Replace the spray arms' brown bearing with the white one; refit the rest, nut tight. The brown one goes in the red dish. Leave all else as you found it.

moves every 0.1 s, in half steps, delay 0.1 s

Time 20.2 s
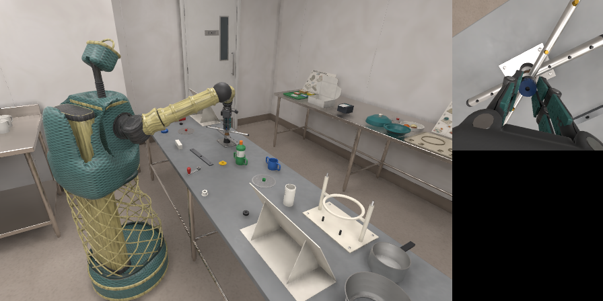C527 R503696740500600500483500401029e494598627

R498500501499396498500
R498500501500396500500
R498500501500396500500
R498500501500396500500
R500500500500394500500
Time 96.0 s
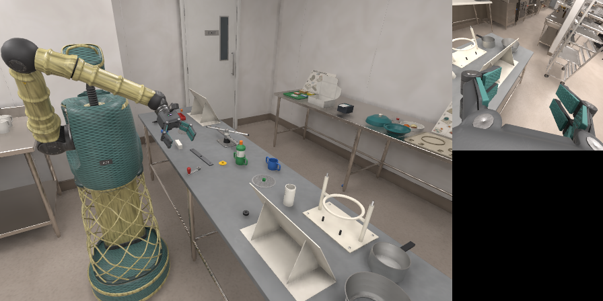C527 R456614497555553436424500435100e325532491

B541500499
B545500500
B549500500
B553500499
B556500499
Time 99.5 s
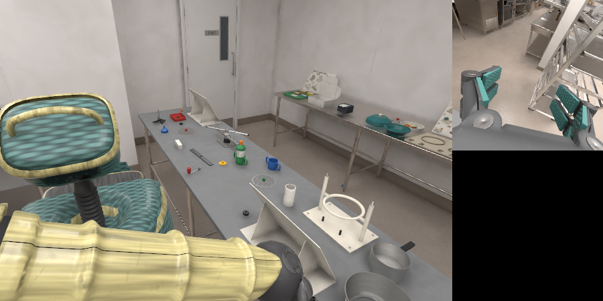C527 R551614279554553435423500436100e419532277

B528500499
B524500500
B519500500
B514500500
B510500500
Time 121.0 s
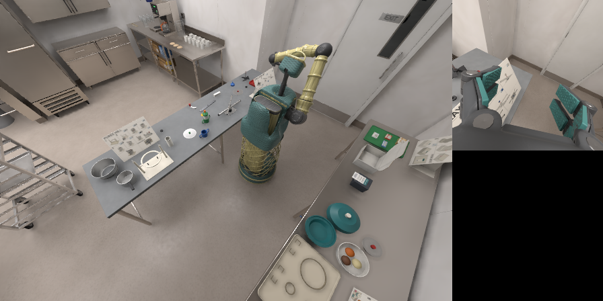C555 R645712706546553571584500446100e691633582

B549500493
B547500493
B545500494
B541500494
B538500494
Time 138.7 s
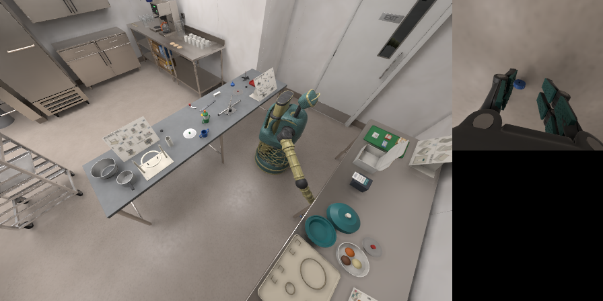C555 R743999360488599488567500426051e684862402

R476538496
R488534498500500498497
R496532500
R498534498
R500532498
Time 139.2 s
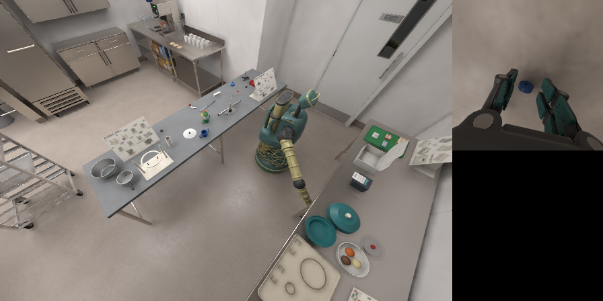C555 R737999358489599490568500426048e682870404

R500526500
R498514502
hold
hold
R500500500500500500472
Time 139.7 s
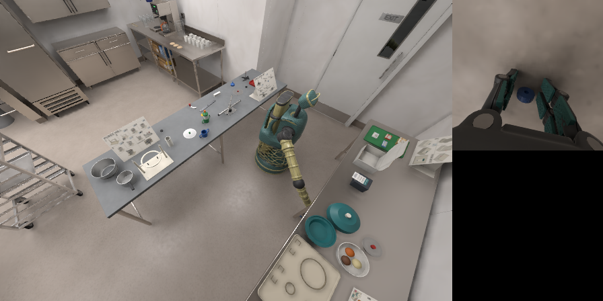C555 R737999358489599490567500426048e684876407

R500500500
hold
hold
hold
hold
R502472504
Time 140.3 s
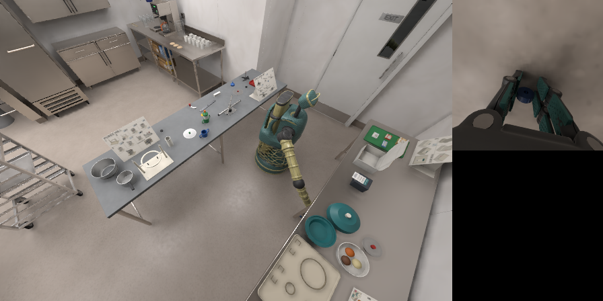C555 R737999358489599490567500426031e684876407

R502446512
R506422530
R510414550
R514410562
R514412568502502502500
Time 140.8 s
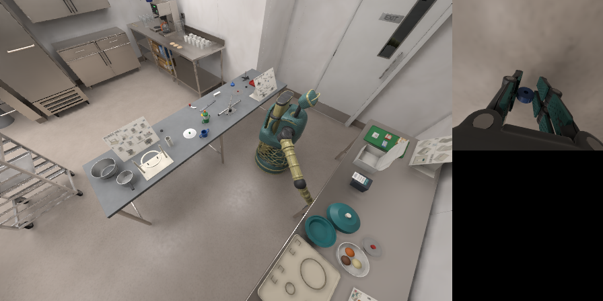C555 R739999366489599489568499426031e679860400

R516418574500506500500
R518420576498510498500
R522420578498516496500
R522422578498520496500e478452490
R524424578496524494500
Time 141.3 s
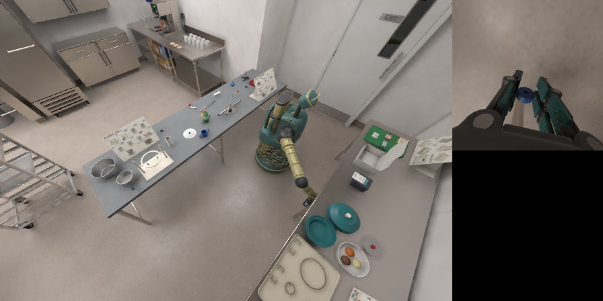C555 R743989386491599487560495420031e674839395

R524424578496526492500
R526420578496528490500
R524422576496528490500
R526424574494530490500
R528422574494532490500e488476498
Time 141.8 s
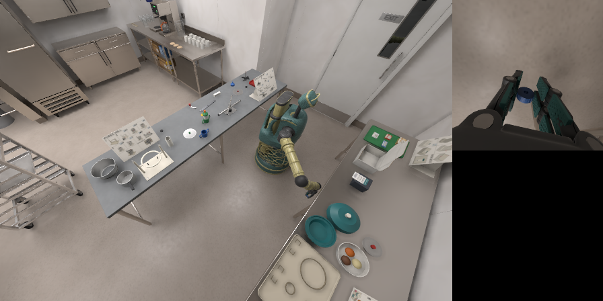C555 R749968407497599484538487408031e669828393

R528420572496532488500
R528420570496532486500
R528420570496532486500
R528418570496534486500
R526418568496534486500
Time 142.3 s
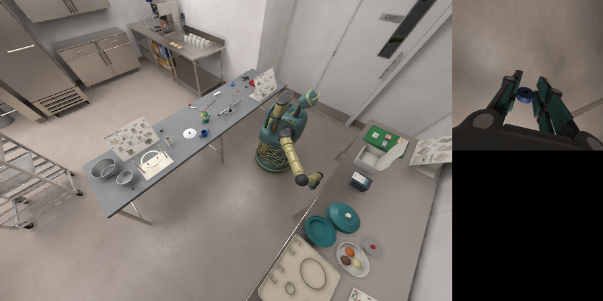C555 R757946427504598479506479402031e667822393

R526418564498532486500e510484502
R528418562498532486500e510486500
R526416562498534486500
R528412562498534484500
R526414560500532484500
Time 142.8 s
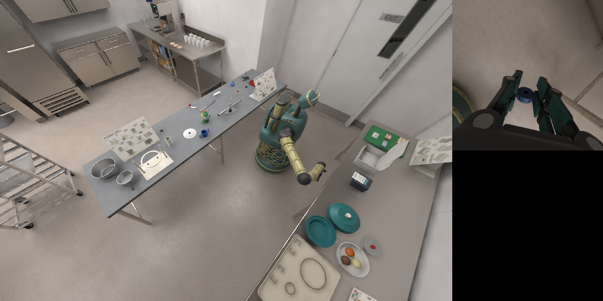C555 R763923444510596474472478406031e670816393

R526414558500532484500
R526410558500532484500e536472508
R526410558500530486500e538472508
R524410556500528486500
R526410554500528486500
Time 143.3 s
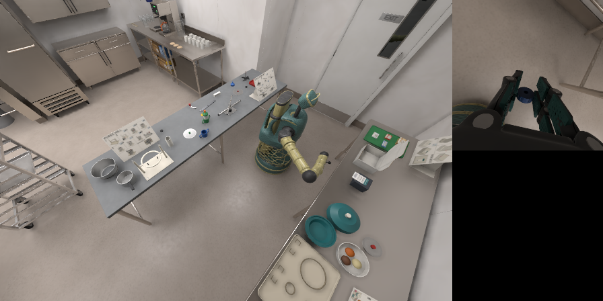C555 R770899460517594470443485419031e679808395

R526408554500526484500
R526406554502524486500e544456518
R524408552502522488500e544454520
R522412548502520488500e540452522
R520418544502518490500e536454522
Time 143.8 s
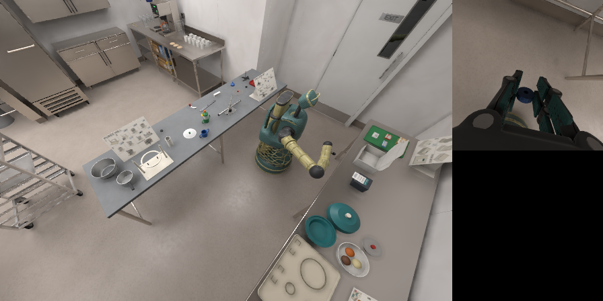C555 R777874475523592467425495434031e691796400

R516436534502514492500e528464518
R512456522500508494500e520474514
R506476512
hold
hold
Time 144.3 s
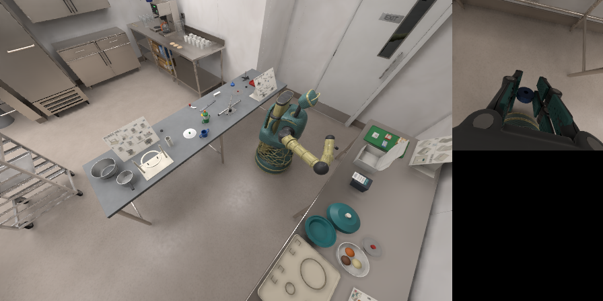C555 R780860481525591466419500441031e697787404

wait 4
R500502500
hold
hold
hold
R500496502
R500492502e502492500
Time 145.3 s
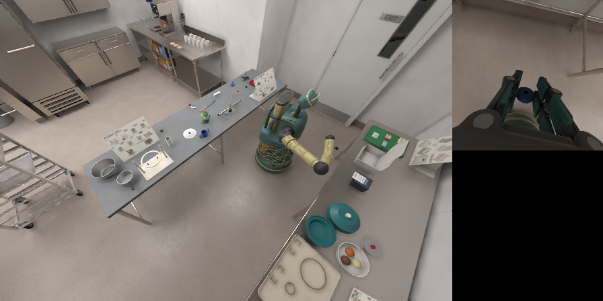C555 R780861481525591466419500441031e697787404

R500484500e502486502
R500476500e500476500
R500468500e500468500
R500460502e500460500
R500454502e500456502
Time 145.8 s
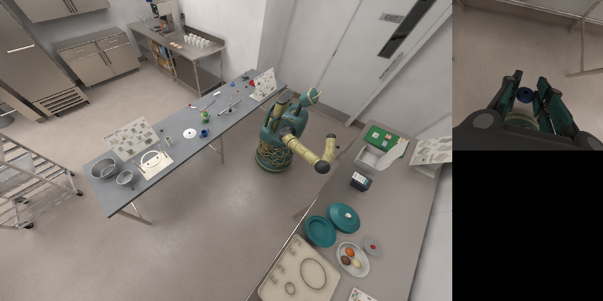C555 R780854481525591466419500441031e697782404

R500448500e498452502
R500450500e498454500
R500454500e500456500
R500456500e500456500
R500456500e500456500
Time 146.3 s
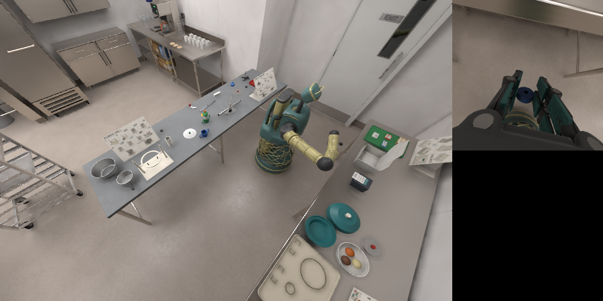C555 R780841481525591466419500441031e697770405

R500456502e502456500
R500452502e500454502
R500460500e500460500
R500460500e500460500
R500460500e502458500
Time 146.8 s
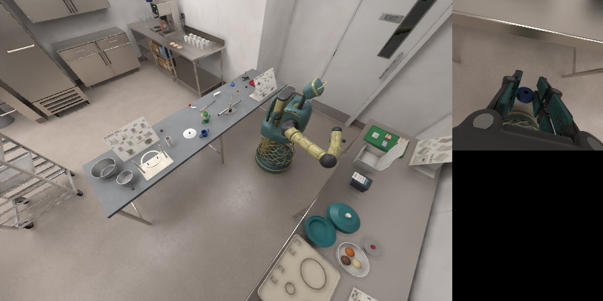C555 R780830481525591466419500441031e697758405

R500456502e502456500
R500456502e500456500
R500458500e500458500
R500458500e500458500
R500454500e500456500
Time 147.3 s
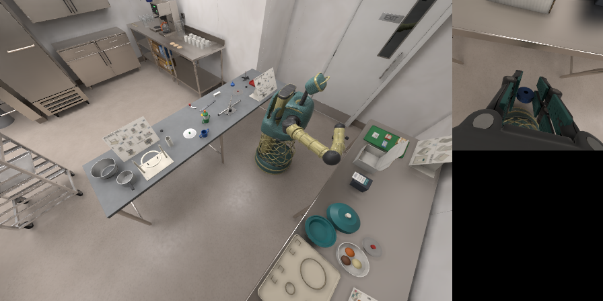C555 R780818481525591466419500441031e697746405

R500454502e500456500
R500456502e500456500
R500458500e500456500
R500456500e500456500
R500454500e500456500
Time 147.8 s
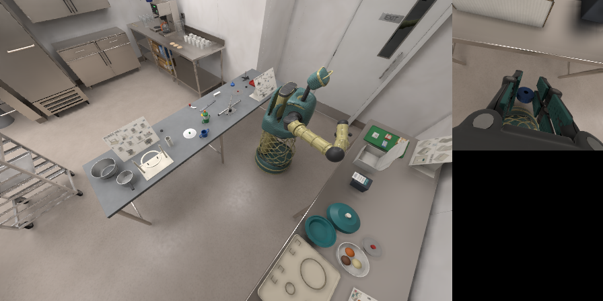C555 R780806481525591466419500441031e697734405

R500456500e500456500
R500456502e502456500
R500456502e502456500
R500454500e500454500
R500458500e500458500
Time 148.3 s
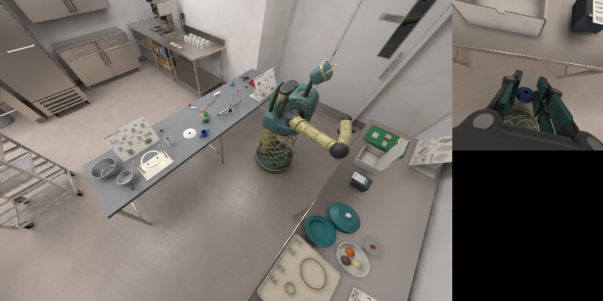C555 R780794481525591466419500441031e697722405

R500464500e502462500
R502474500e504468500
R502482502e502480498
R500490502e500490500
hold
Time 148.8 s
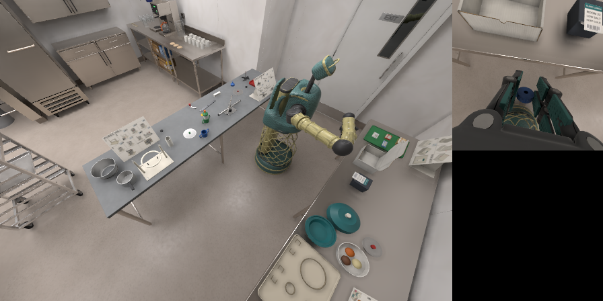C555 R780786481525591466419500441031e698713404

hold
hold
hold
B501500497
B503500491
B505500484
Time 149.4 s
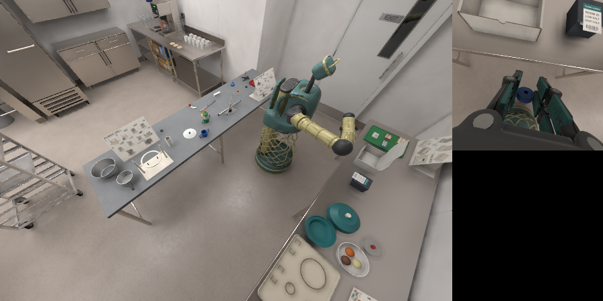C555 R779786481525591465419500442031e697712404

B506500478
B508500471
R498498500 B510500465
B512500459
R500500498 B514499454
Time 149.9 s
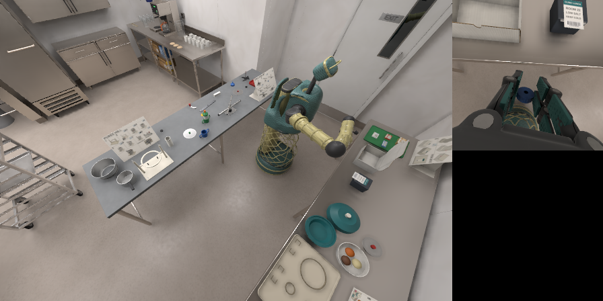C555 R772786467521591463413500450031e684712401

B515499449
R498498500500502500500 B516499444
B518499439
B520499434
B521499430
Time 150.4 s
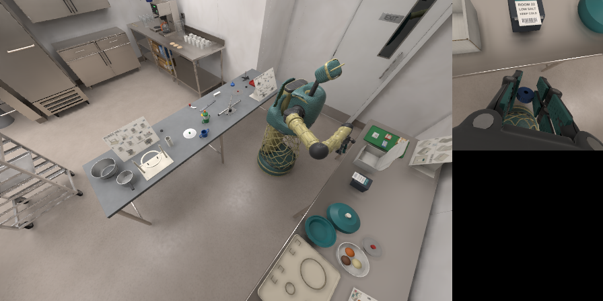C555 R753786444512590459404500471031e654712397

B521498427
B522498423
B524498421
R500500500 B524498420
B524498418
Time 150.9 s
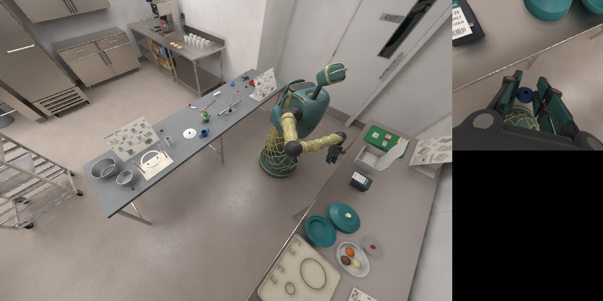C555 R720786418500591458400500499031e613712402

B525498417
B525498416
B525498416
R500500500 B525498416
B524498417
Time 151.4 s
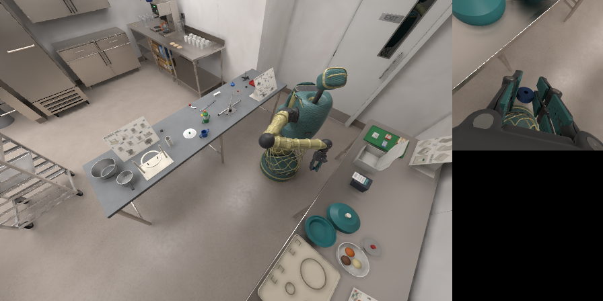C555 R677786403487591460405500531031e570712421

B524498419
B524498421
B523498422
B521498425
B520498430
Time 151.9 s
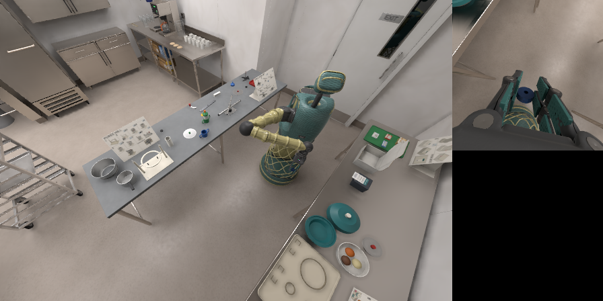C555 R632786401475591466419500558031e536712452

B520498433
B519498437
B518498442
R502498500 B516498447
B514499452
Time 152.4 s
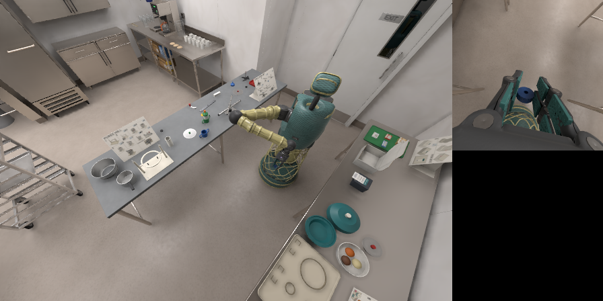C555 R598786410468591473435500576031e517712483

B512499457
B511499462
R502500500 B509499468
B507499474
R504498498 B506499480
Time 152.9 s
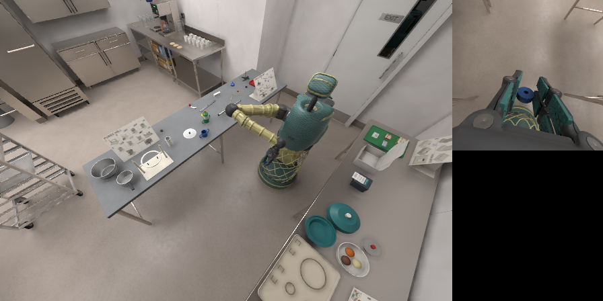C555 R580786419464591478447500585031e509712504

B504499487
R502500498 B501499493
B500499495
B501499492
B502499485
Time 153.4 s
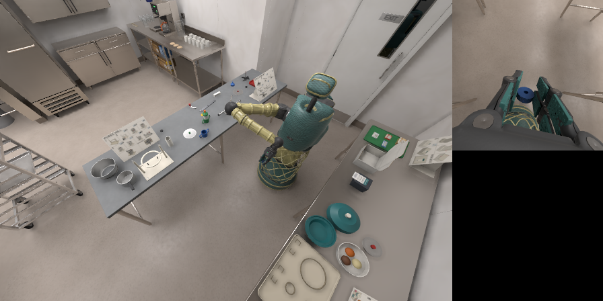C555 R576786421463590479450500587031e507712510

B502499479
B503499474
R500498502 B504499468
B505499462
B506499455
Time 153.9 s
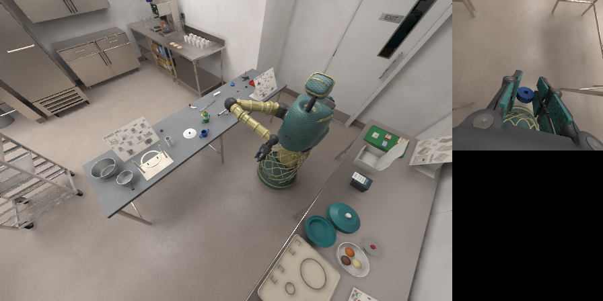C555 R566786431461591483459500591031e507712524

B506499450
B507499445
B508499440
R500500502 B508498437
B508498433
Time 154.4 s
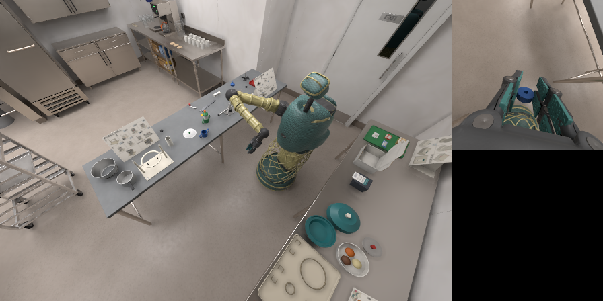C555 R547786455458591491479500598031e509712557

B508498429
B509498426
B510498422
B510498421
B509498419
